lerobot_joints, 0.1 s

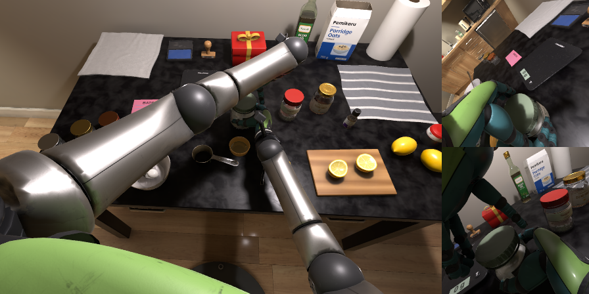R joints 26 -8 -37 56 -23 -15 107, 645 150 45, 34 83 -45, 92 -38 0, 76, tips 15 0 125, 24 91 125, 6 92 125, -10 42 56, -22 42 51. L joints 64 -3 -51 31 16 -111 129, 648 156 110, -1 0 -100, 29 -96 0, 96, tips 15 10 124, 21 -103 125, 4 -103 125, -12 -103 121, -27 -99 105. Camera 114 26 687, 49 20 -85, 37 -93 0
{"right_j1.pos": 25.7, "right_j2.pos": -8.4, "right_j3.pos": -36.9, "right_j4.pos": 55.9, "right_j5.pos": -22.9, "right_j6.pos": -14.6, "right_j7.pos": 107.3, "right_grip.pos": 80, "right_thumb_x.pos": 15.1, "right_thumb_y.pos": 0.2, "right_thumb_z.pos": 124.5, "right_index_x.pos": 23.5, "right_index_y.pos": 91.1, "right_index_z.pos": 125.4, "right_middle_x.pos": 6.2, "right_middle_y.pos": 92.1, "right_middle_z.pos": 125.2, "right_ring_x.pos": -10.1, "right_ring_y.pos": 42.3, "right_ring_z.pos": 56.0, "right_little_x.pos": -22.1, "right_little_y.pos": 41.6, "right_little_z.pos": 50.7, "left_j1.pos": 63.5, "left_j2.pos": -3.4, "left_j3.pos": -51.4, "left_j4.pos": 31.1, "left_j5.pos": 16.0, "left_j6.pos": -110.9, "left_j7.pos": 129.4, "left_grip.pos": 100, "left_thumb_x.pos": 14.7, "left_thumb_y.pos": 9.6, "left_thumb_z.pos": 123.7, "left_index_x.pos": 20.9, "left_index_y.pos": -103.0, "left_index_z.pos": 125.1, "left_middle_x.pos": 4.0, "left_middle_y.pos": -103.1, "left_middle_z.pos": 125.4, "left_ring_x.pos": -12.3, "left_ring_y.pos": -103.4, "left_ring_z.pos": 121.5, "left_little_x.pos": -27.3, "left_little_y.pos": -98.7, "left_little_z.pos": 105.2}

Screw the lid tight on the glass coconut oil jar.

{"right_j1.pos": 25.7, "right_j2.pos": -8.4, "right_j3.pos": -36.9, "right_j4.pos": 55.9, "right_j5.pos": -22.8, "right_j6.pos": -14.6, "right_j7.pos": 107.3, "right_grip.pos": 64, "right_thumb_x.pos": 18.9, "right_thumb_y.pos": 49.5, "right_thumb_z.pos": 116.6, "right_index_x.pos": 21.8, "right_index_y.pos": 65.5, "right_index_z.pos": 123.5, "right_middle_x.pos": 5.9, "right_middle_y.pos": 69.4, "right_middle_z.pos": 122.1, "right_ring_x.pos": -10.6, "right_ring_y.pos": 41.7, "right_ring_z.pos": 56.6, "right_little_x.pos": -21.6, "right_little_y.pos": 41.7, "right_little_z.pos": 50.9, "left_j1.pos": 63.6, "left_j2.pos": -3.6, "left_j3.pos": -51.4, "left_j4.pos": 30.8, "left_j5.pos": 16.0, "left_j6.pos": -110.7, "left_j7.pos": 129.4, "left_grip.pos": 93, "left_thumb_x.pos": 14.7, "left_thumb_y.pos": 2.6, "left_thumb_z.pos": 124.7, "left_index_x.pos": 21.0, "left_index_y.pos": -97.0, "left_index_z.pos": 125.1, "left_middle_x.pos": 4.0, "left_middle_y.pos": -98.1, "left_middle_z.pos": 125.4, "left_ring_x.pos": -12.3, "left_ring_y.pos": -97.9, "left_ring_z.pos": 121.5, "left_little_x.pos": -27.3, "left_little_y.pos": -93.1, "left_little_z.pos": 108.2}
